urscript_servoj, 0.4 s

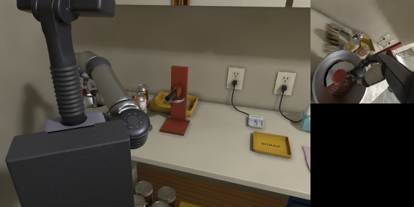R joints 121 -10 27 42 -53 -93 111, 611 -72 185, 0 0 -100, 12 -99 0, 34, tips 12 16 105, 19 63 106, 5 63 106, -8 34 55. Torso joints 746. Base. Camera -572 -48 671, 86 -25 -44, -28 -96 -2
servoj([2.1039, -0.1816, 0.4628, 0.7348, -0.9229, -1.6259, 1.9420])
rq_move(147)
set_thumb([0.012, 0.016, 0.105])
set_index([0.019, 0.063, 0.106])
set_middle([0.005, 0.063, 0.106])
set_ring([-0.008, 0.034, 0.055])
set_torso([0.746])
set_base([0.000, 0.000, 0.0000])

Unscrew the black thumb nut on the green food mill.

servoj([2.1221, -0.1713, 0.4660, 0.7735, -0.9283, -1.6002, 1.9332])
rq_move(215)
set_thumb([0.013, 0.021, 0.105])
set_index([0.019, 0.057, 0.106])
set_middle([0.005, 0.057, 0.106])
